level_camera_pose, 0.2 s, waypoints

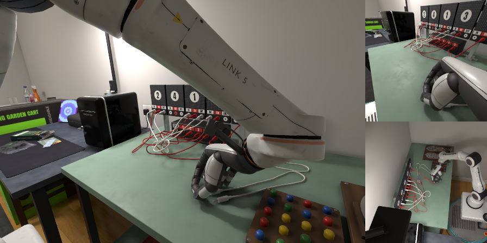R 14 313 402, -54 84 2, 3 -1 100, 0, tips 25 57 154, 27 73 156, 9 64 89, -14 61 80, -31 59 72. Base. Camera 1097, -2 28 96, 100 6 0
R503578350446584502503499600000t500500500i500500500m500500500r500500500l500500500 B500500500

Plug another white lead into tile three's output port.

R504576350446584501502499600000t500496500i499507500m500495508r500499506l501497508
